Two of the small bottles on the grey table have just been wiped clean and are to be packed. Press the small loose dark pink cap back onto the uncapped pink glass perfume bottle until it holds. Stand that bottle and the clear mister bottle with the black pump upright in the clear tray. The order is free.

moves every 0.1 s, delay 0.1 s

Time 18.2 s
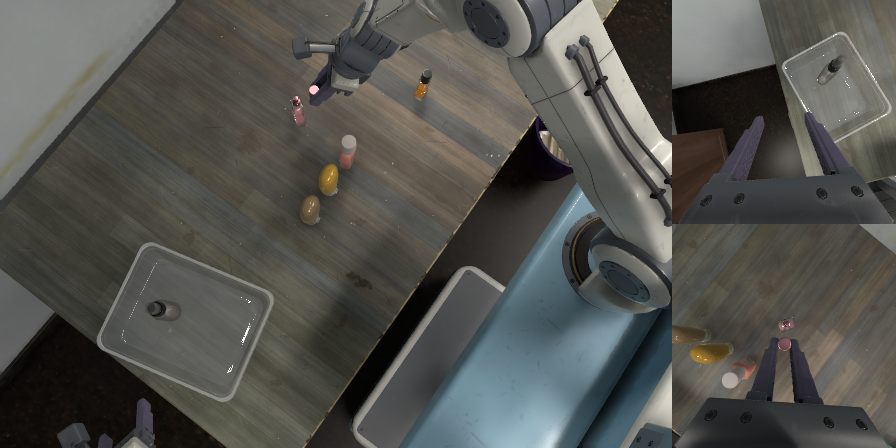C580 R490741352462593502505500600016e540619324 L424723219471590531572500569060e478601198

R496502502
hold
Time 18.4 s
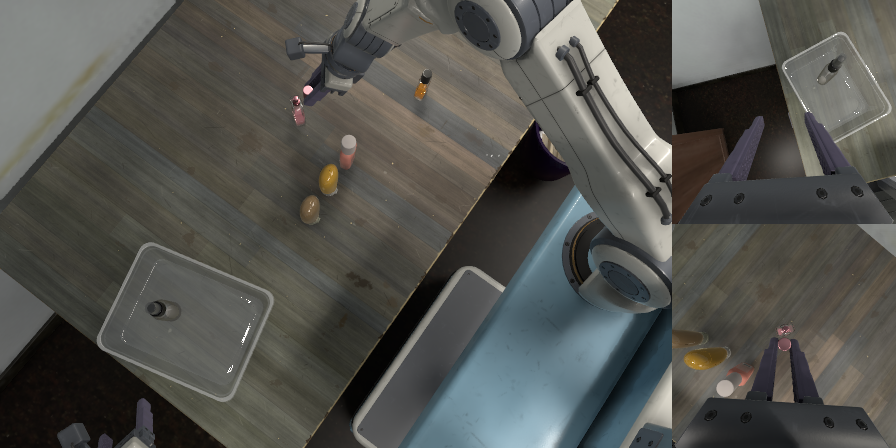C580 R489741352462592501504500600016e540620324 L424723219471590531572500569060e478601198

hold
hold
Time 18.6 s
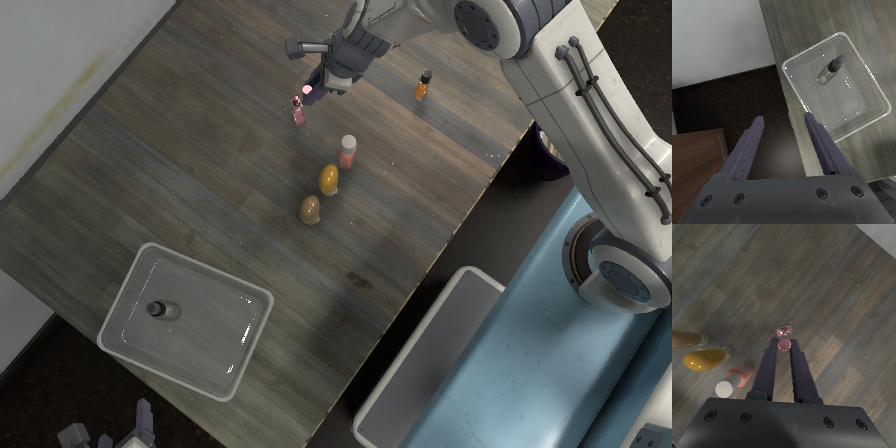C580 R489741353461592501504500600016e540620324 L424723219471590531572500569060e478601198

R494500500
R487501501500500499500
R484503501
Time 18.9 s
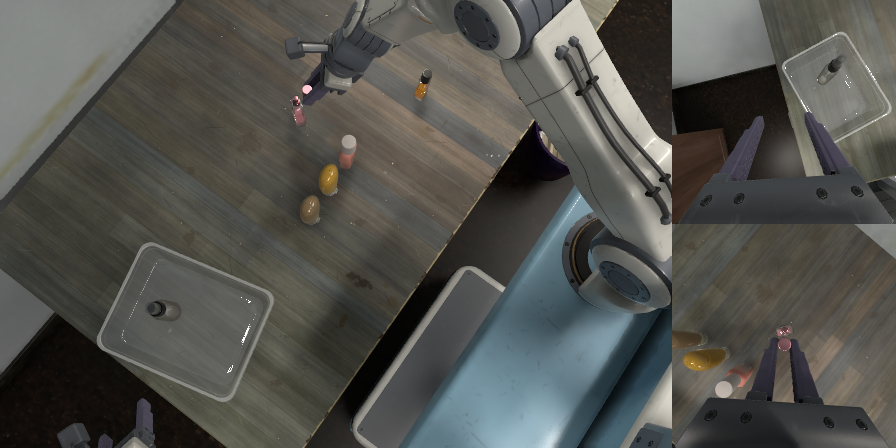C580 R488741353461592501504500600016e539620324 L424723219471590531572500569060e478601198

R485507501
R491512500
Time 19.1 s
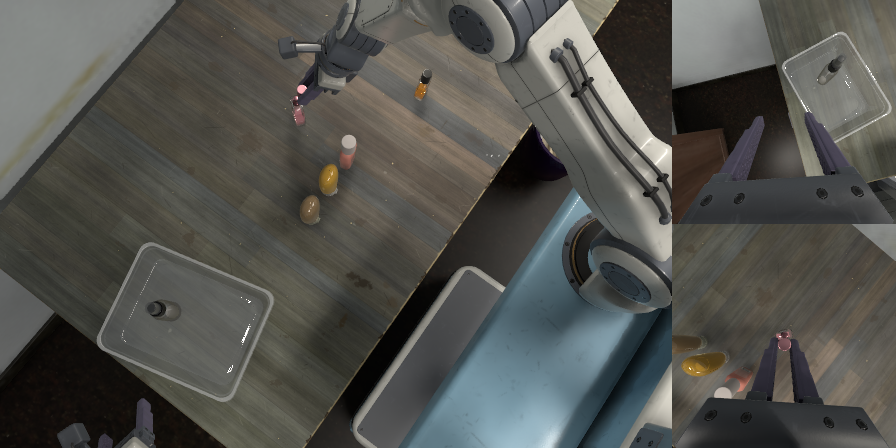C580 R485742353462593501504500600016e538622323 L424723219471590531572499569060e478601198

R495516500
R498518500
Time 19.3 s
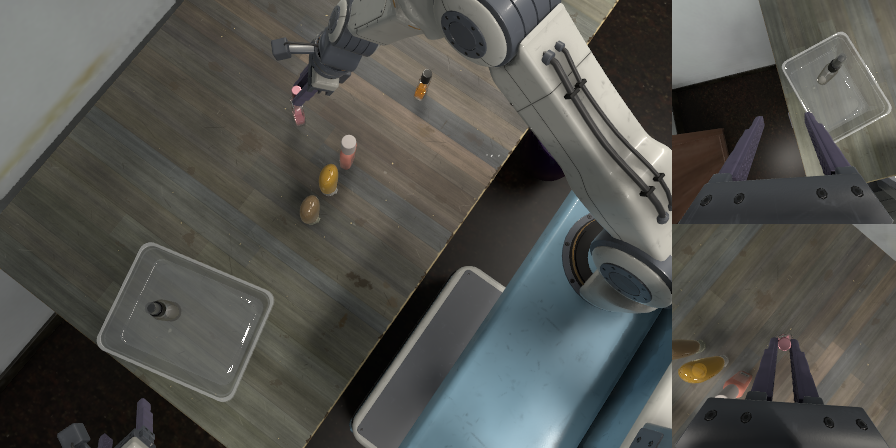C580 R484744353462593501504500600016e537624324 L424723219471590531572499569060e478601198

R500517500
R500516500
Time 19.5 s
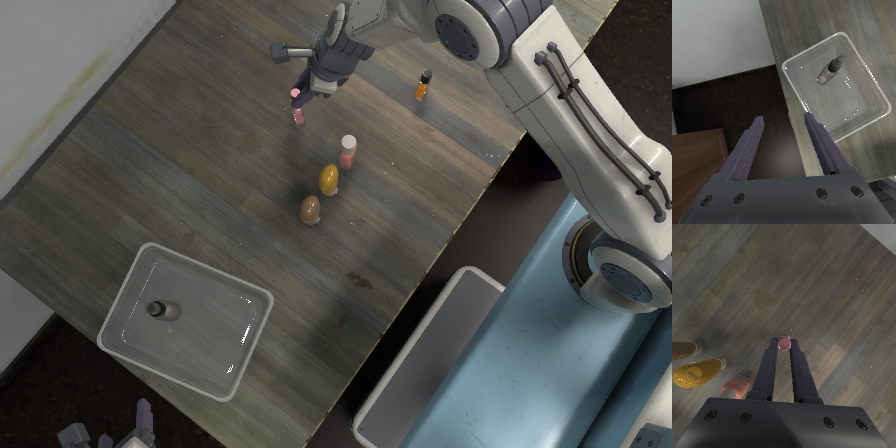C580 R483747353462593501504500600016e536627325 L424723219471590531572500569060e478601198

R500515501
R500512501
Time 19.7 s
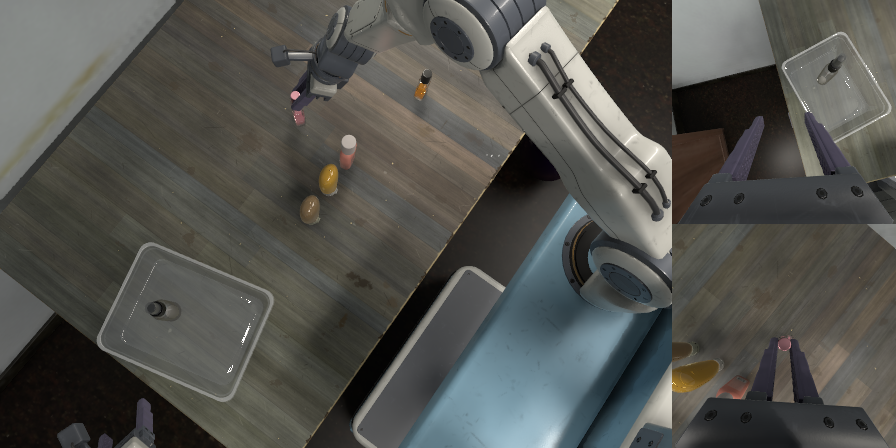C580 R483749353462593501504500600016e535628325 L424723219471590531572500569060e478601198

R500506500
R501500500
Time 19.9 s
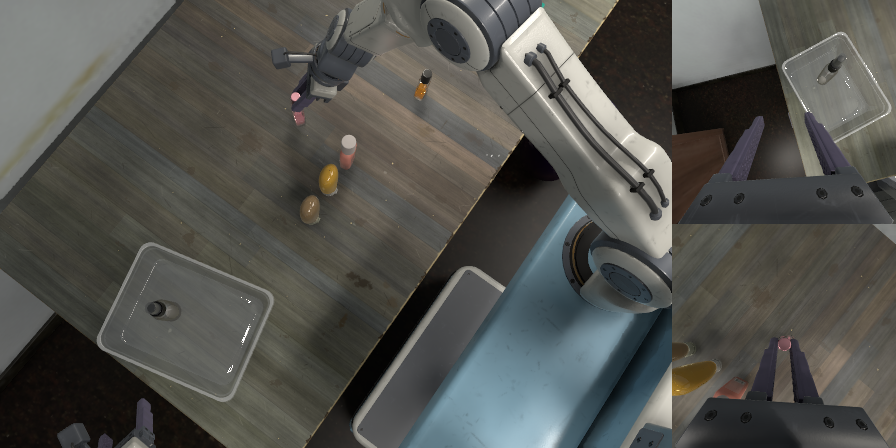C580 R483750353462592501504500600016e535629325 L424723218471590531572499569060e478601198

R501494500
R500486500
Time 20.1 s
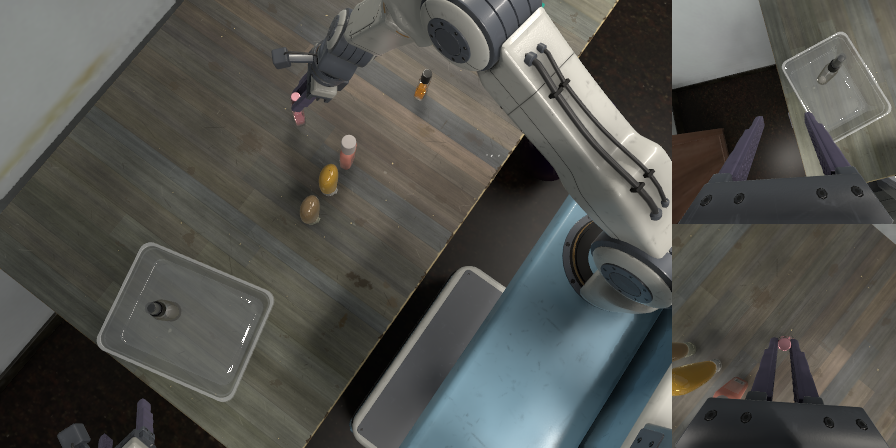C580 R483750353462592501504500600016e535628325 L424724219471590531572499569060e478601198

R500479500
R500482499
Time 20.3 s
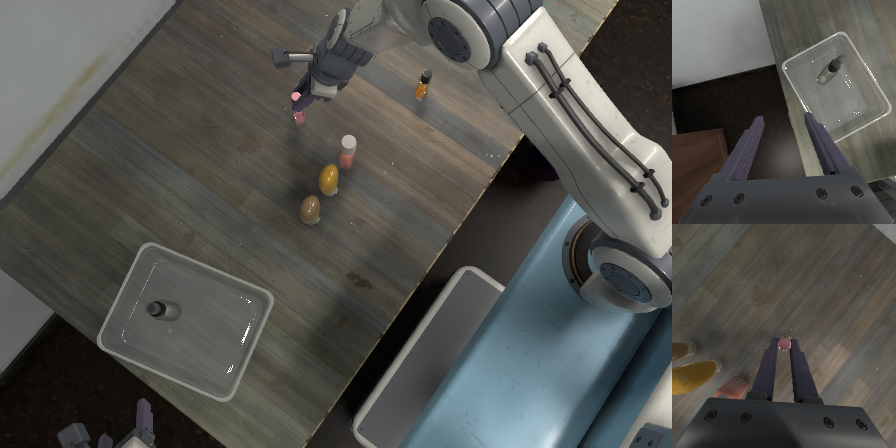C580 R483749353462593501504500600016e536628325 L424724219471590531572499569060e478601198

R500489499
hold
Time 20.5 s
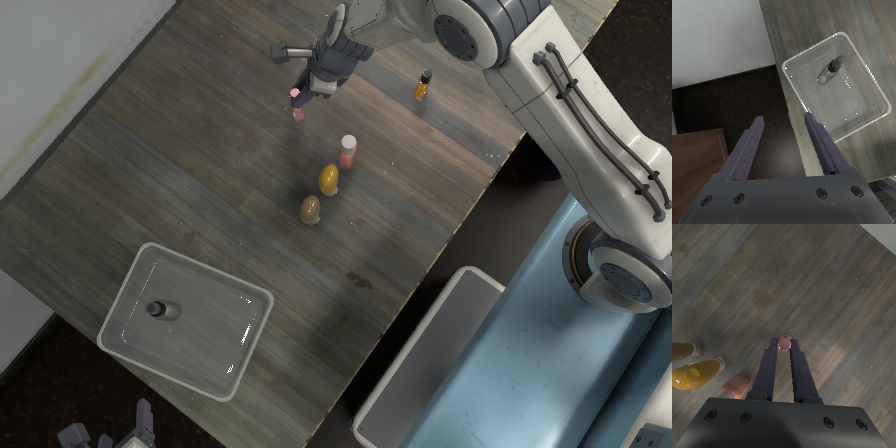C580 R483745353462593502504500600016e536625324 L424723219471590531572500569060e478601198

R500498500
hold
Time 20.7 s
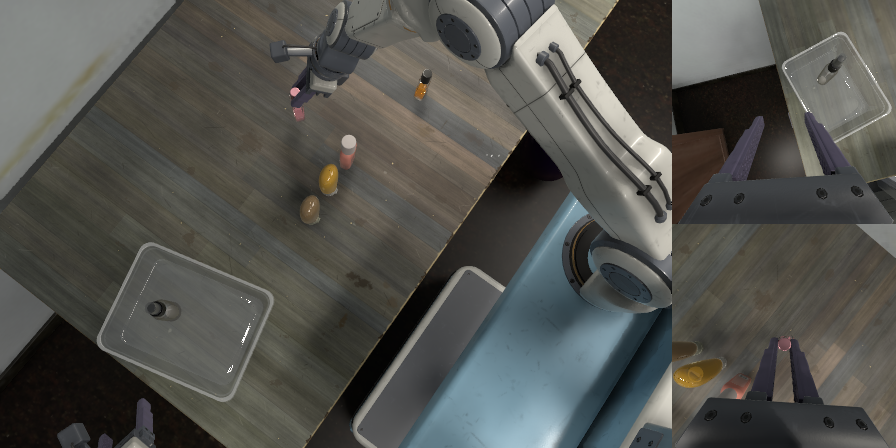C580 R483744353462593501504500600016e537624324 L424723219471590531572500569060e478601198

hold
R499485496500496500500
R496471489500492500500
